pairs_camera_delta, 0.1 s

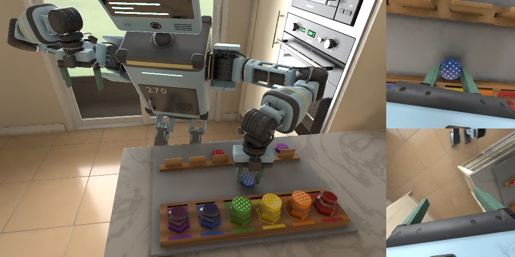R -380 -153 826, 0 82 58, 98 12 -16, 110. L 173 160 744, 0 82 57, 100 1 -1, 48. Base. Camera 608, 0 -82 -58

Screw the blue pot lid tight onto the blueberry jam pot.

R: position x=+0 y=+0 z=+0 | L: position x=-27 y=-7 z=-41 rotation rx=+0.1 ry=-18.4 rz=-13.0 grip=-10 | base forward=+0 left=+0 turn_left=+0.0
